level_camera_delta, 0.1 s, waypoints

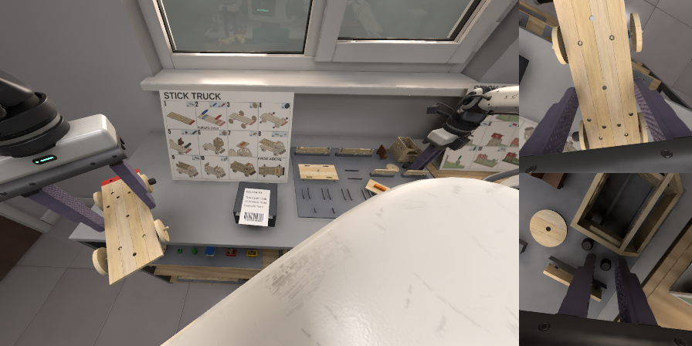R 595 477 448, -1 100 0, 94 1 35, 26. L -246 284 156, 1 100 0, -84 1 -54, 72. Base. Head -33 49. Camera 500, 0 75 66, 100 0 0

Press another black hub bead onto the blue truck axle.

R500501500500500500500 L500499500500500500490 B500500500 E503500
